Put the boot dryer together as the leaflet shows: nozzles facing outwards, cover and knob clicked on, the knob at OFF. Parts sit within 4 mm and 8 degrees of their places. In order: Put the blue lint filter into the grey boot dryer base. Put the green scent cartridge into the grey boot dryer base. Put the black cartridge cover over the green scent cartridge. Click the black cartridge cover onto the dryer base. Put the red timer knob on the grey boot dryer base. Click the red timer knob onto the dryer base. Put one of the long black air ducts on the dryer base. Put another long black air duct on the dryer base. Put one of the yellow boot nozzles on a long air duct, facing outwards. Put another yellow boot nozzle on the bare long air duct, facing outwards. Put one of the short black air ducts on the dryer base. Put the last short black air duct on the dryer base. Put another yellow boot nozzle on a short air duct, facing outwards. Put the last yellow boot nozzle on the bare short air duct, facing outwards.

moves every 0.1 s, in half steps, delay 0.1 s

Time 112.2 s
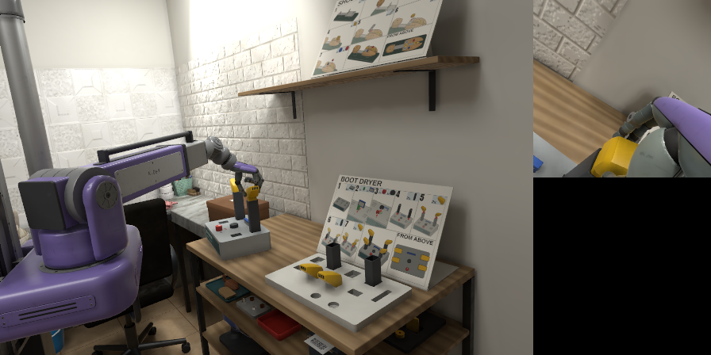C511 R477572575513599504592486536035t515519622i524569623m507570623r492529565l483531557e437527535

hold
hold
R500510498
R500520498
R500516498
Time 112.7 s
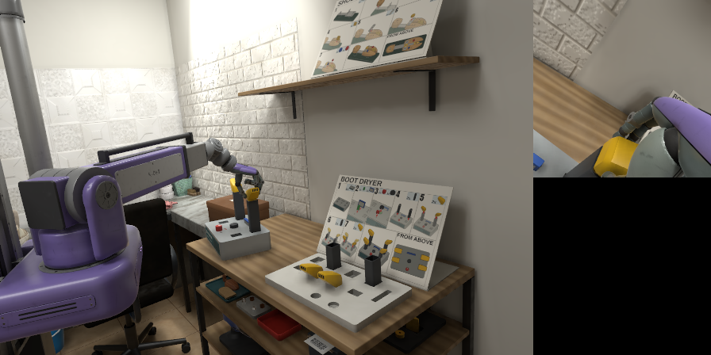C511 R477575575513599504592486536035t515519622i524569623m507570623r492529565l483531557e437530535

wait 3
Rt501508499i499496500m500496499r500500499
Rt500499500i500499500m500500501r500500499
Ri500501500m500501500r499500500
Rr499500500
Rt500499500i500501500m500501499r500500499
Ri500501500m500501500r500500499
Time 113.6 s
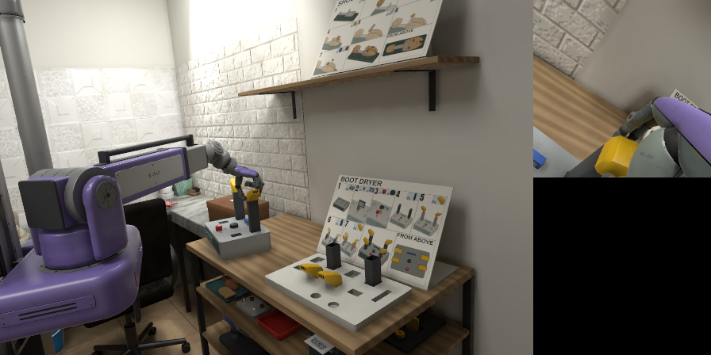C511 R477576575513599504592486536040t515517622i524572623m507572623r492529565l483531557e437530535

Rt500495500i500505500m500505500r501500500l500500501
Rt500495500i500508500m500508500r500500503l499500502
Rt500497500l499500509
Rt500501500r499502509l500500506
Rr499501504l500501506
Ri500501500r499501503
